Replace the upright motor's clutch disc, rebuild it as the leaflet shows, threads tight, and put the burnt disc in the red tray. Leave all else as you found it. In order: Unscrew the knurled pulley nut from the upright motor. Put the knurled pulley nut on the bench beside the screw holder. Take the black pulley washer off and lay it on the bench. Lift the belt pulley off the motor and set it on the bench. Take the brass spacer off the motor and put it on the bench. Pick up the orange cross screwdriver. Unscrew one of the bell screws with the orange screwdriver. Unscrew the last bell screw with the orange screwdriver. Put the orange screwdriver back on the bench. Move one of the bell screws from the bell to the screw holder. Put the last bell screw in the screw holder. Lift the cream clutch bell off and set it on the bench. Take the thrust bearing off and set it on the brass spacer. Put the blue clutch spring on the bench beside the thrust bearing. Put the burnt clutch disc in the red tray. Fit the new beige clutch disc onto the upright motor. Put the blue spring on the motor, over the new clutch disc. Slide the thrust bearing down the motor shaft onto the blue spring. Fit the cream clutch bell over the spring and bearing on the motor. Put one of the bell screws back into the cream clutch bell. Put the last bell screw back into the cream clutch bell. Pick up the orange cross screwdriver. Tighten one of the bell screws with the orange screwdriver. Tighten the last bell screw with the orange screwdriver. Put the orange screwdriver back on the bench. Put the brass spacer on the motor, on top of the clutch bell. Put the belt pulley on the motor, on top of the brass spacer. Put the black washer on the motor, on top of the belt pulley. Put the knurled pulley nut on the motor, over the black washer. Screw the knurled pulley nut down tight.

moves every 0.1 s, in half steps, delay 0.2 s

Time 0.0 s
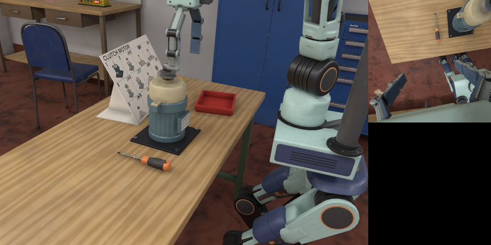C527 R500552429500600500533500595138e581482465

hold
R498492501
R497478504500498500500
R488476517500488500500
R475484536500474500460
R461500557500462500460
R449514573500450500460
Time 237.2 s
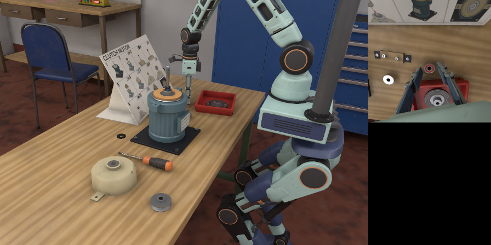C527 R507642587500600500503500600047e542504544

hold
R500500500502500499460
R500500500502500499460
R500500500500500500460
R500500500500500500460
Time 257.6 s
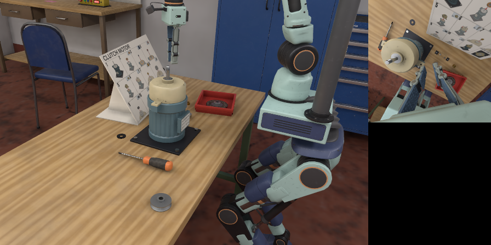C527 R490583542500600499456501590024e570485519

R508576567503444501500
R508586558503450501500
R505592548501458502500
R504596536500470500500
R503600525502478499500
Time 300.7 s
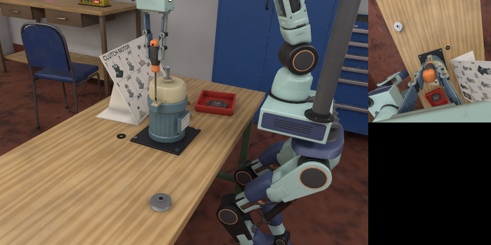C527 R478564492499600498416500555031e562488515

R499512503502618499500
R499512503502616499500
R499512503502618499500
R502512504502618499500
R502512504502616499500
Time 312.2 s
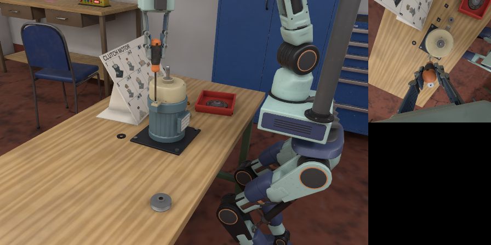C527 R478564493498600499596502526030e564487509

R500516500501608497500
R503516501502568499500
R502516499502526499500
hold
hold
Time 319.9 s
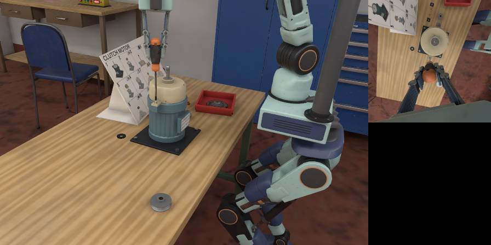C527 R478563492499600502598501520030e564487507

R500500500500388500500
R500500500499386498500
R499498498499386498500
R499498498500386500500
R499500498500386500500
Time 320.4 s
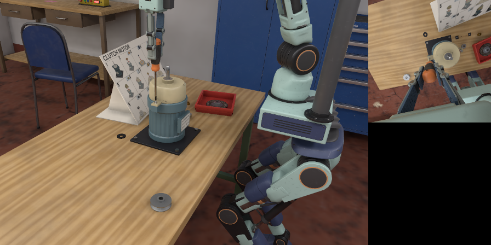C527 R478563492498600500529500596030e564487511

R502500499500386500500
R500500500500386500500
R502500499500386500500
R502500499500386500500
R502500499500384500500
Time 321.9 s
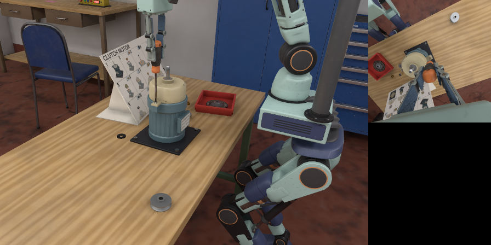C527 R478565492501600500444500417031e561488517

R497510499500614500500
R497510499500616500500
R497510499500616500500
R498510501500618500500
R498510501500616500500
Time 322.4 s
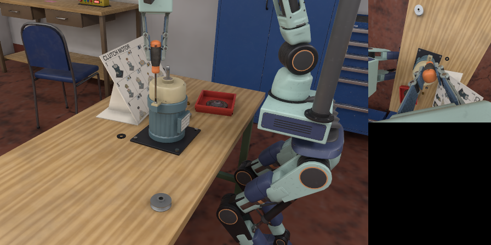C527 R478565492500600499400500497030e562488515

R498510501500618500500
R498510501500616500500
R498510501500616500500
R498510501502616499500
R498510501502616499500
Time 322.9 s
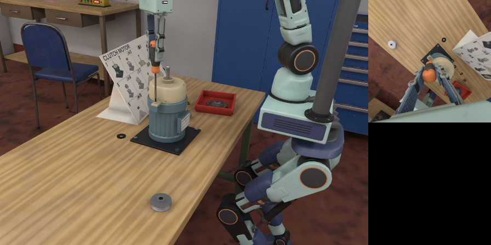C527 R478565492499600499450500587030e563487513

R499510503500616500500
R501510502500618500500
R500510500502616499500
R500510500502616499500
R501510502500616500500e502502481
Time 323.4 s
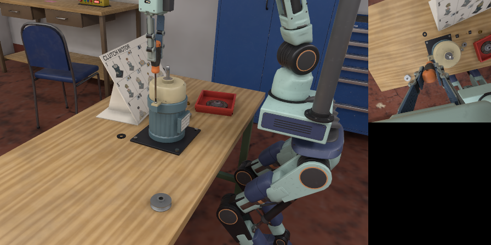C527 R478565492498600500552501585030e564487510

R501510502500618500500
R502510499502618499500
R502510499502616499500
R502510499500608500500
R500510500500568500500
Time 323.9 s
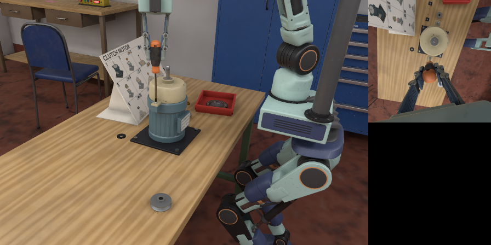C527 R478565492500600501600501495030e564488506

R500510500502524499500
hold
hold
R498498501
R498490501500494500500
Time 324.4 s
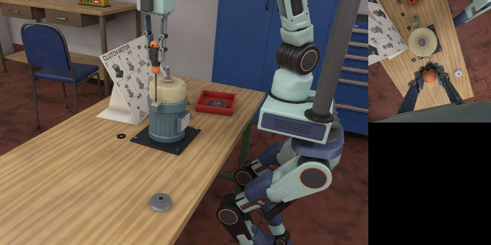C527 R478565492500600502585501447030e564488505

R501488502500456500500
R501492502500412500500
R498498501500390500500
R497500499499386498500
R499500498499386498500
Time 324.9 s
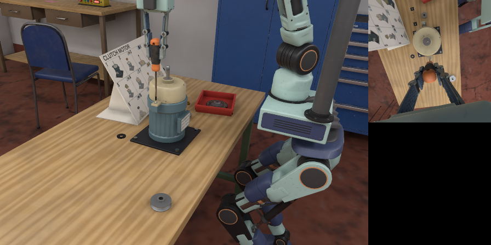C527 R478563492500600502597501477030e564488506

R499500498500386500500
R500498500498386501500
R500500500498386501500
R499500498500386500500
R499500498500386500500
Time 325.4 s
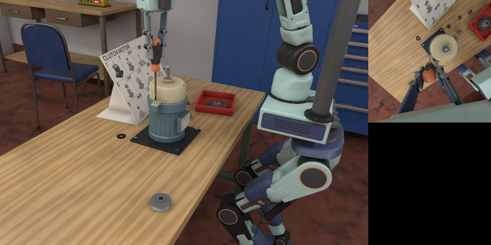C527 R478563492498600501566501575030e564487509

R499500498500388500500
R500500500500386500500
R501500497500386500500
R502500499500386500500
R502500499500386500500
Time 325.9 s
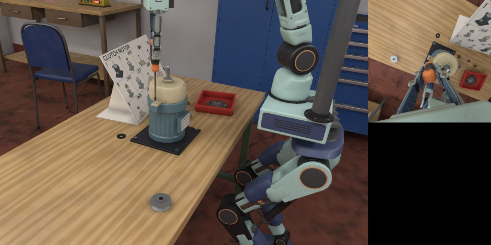C527 R477564492498600499465500594030e564487512

R502500499500386500500
R502500499500388500500
R500500500500388500500e495502503
R500498500500384500500
R502498499500386500500
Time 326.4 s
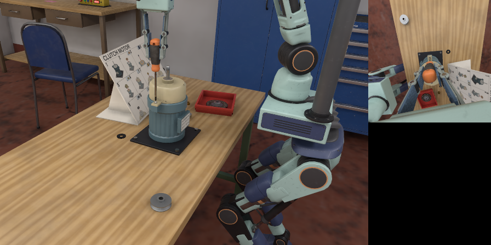C527 R478564492500600498401500515030e562487515

R501498502500386500500
R501502502500396500500
R500512500500434500500
R502520499500486500500
R500514500500544500500
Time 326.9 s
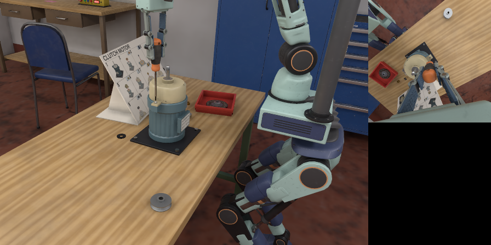C527 R478564492501600500438501421030e561488517

R500510500500588500500
R497510499500610500500
R497510499500614500500
R497510499500618500500
R497510499500616500500
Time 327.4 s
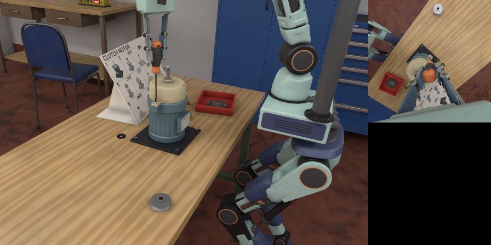C527 R478565492501600499411500455031e561488516

R498510501500616500500
R498510501500618500500
R498510501500616500500
R498510501500618500500
R498510501500618500500
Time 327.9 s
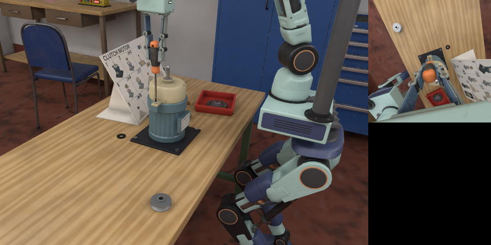C527 R478565492499600498418500558031e563487514

R498510501500616500500
R498510501500616500500
R499510503500618500500
R499510503500618500500
R500510500502618499500
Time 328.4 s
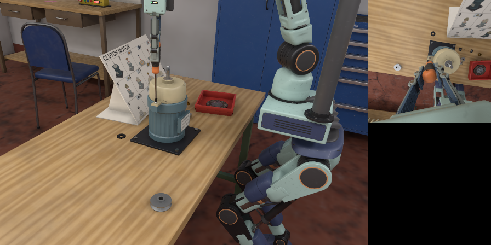C527 R478565492498600500512501599031e564487511

R500510500502616499500e501502479
R501510502500616500500
R501510502500618500500
R500510500502616499500
R502510499502616499500
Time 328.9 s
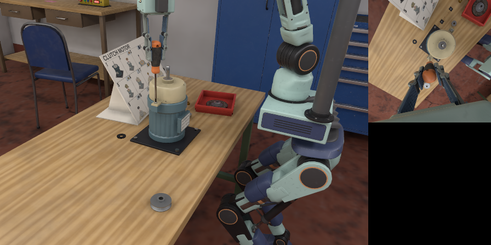C527 R478565492499600501593501537031e564487507

R502510499502608499500
R500510500500568500500
hold
R500510500500506500500
hold
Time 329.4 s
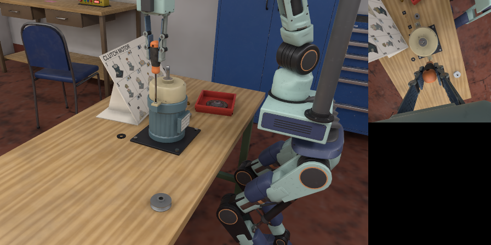C527 R478565492500600501586500448031e564488505

hold
R500498500
R500488500502494499500
R500486500500454500500
R498494501500412500500
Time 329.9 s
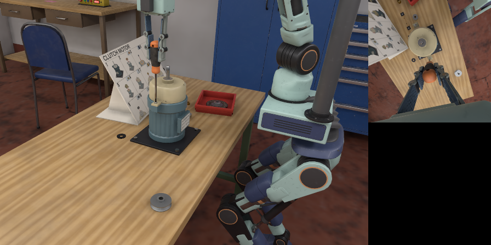C527 R478565492500600501585500447030e564488505

R498500501500392500500
R497500499500386500500
R500498500500384500500
R498500501500388500500
R499500498499386498500
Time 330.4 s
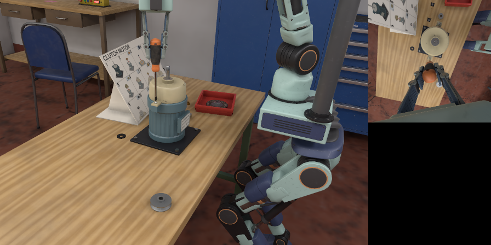C527 R478564492499600502598501521030e564487507

R499500498499386498500
R500500500500386500500
R500500500500386500500
R499500498500386500500
R499500498500386500500
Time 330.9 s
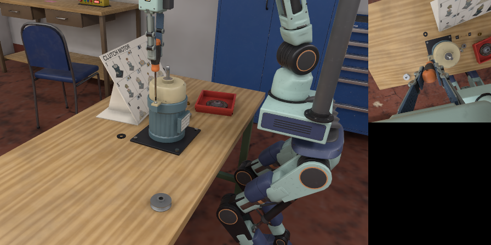C527 R477564492498600500529500596030e564487510

R502500499500386500500
R502500499500384500500
R502500499499384498500
R502500499499386498500e495502503
R500500500500386500500
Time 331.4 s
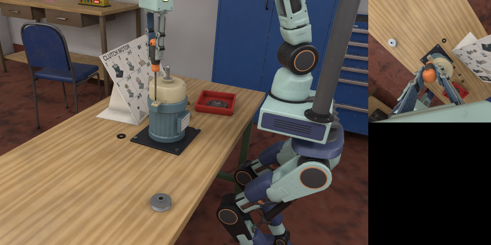C527 R478564492499600499429500571030e563487513

R501498497500388500500
R500498500500386500500
R501500502498386501500
R503500501498386501500
R502500499500394500500
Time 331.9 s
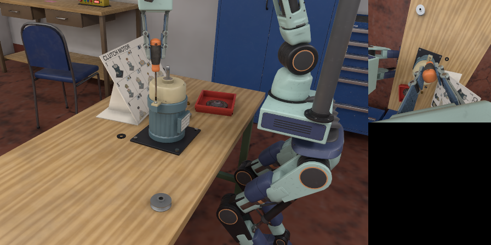C527 R478564492501600499404501472030e562488515

R500510500500434500500
R500520500500486500500
R500516500500544500500
R500508500500590500500
R497510499500610500500
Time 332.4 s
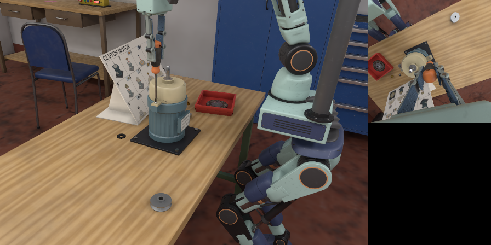C527 R478565492501600500444500417031e561488517

R497510499500616500500
R497510499500618500500
R497510499500616500500
R498510501500616500500
R498508501500618500500
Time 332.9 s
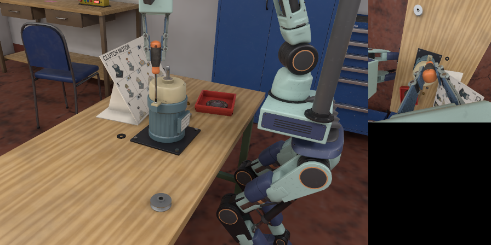C527 R478565492500600499400500498030e562488515

R498508501500618500500
R498510501500618500500
R498510501500616500500
R498510501500618500500
R498508501500618500500
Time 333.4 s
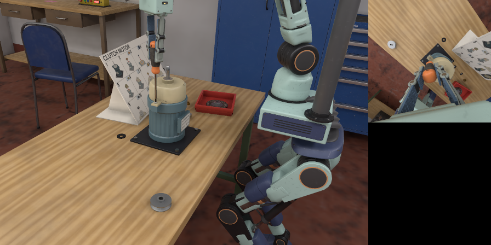C527 R478565492498600499451500587030e563487512

R499508503500616500500
R499508503500618500500
R501510502500620500500e502502481
R500510500502620499500
R500508500502610499500
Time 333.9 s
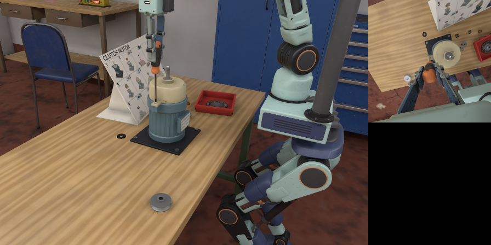C527 R478565492498600500553501585030e564487510

R500508500500572500500
R501508502500532500500
hold
hold
R498500501499504498500
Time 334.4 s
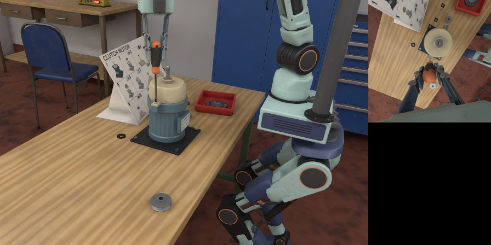C527 R478565492499600501595501530031e564488507

R498486501499500498500
R500452500
R503414501498498501500
R502400504498490501500
R502400508500476500500
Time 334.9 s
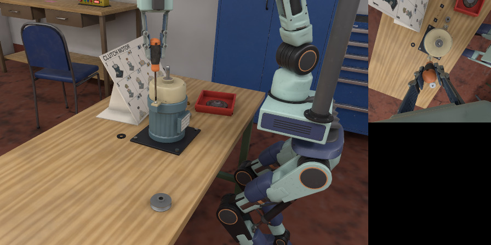C527 R477561492500600501595500530031e564488507

R509416518502444499500
R516436528500412500500
R517460536499396498500
R517480536499392498500
R516496534500390500500
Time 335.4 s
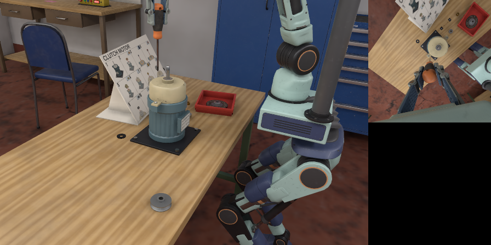C527 R480537496499600500576501565031e565487510

R517500536500388500500
R518500538500388500500
R517502536502388499500
R517500536502388499500
R517500536500390500500
